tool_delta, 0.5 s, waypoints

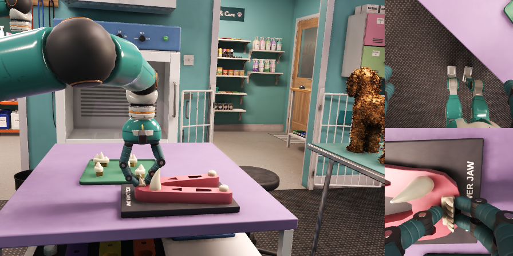R -110 269 764, 1 100 -1, -98 1 -22, 12, tips 0 -15 145, 12 14 146, -12 14 146. L -536 65 1073, 0 100 0, 78 0 -62, 126, tips 0 75 145, 12 -74 147, -12 -74 147. Camera 332, 1 18 98, 100 -4 0

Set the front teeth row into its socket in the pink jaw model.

R500500501500500500508t500497500i500504500m500504500 L500500500
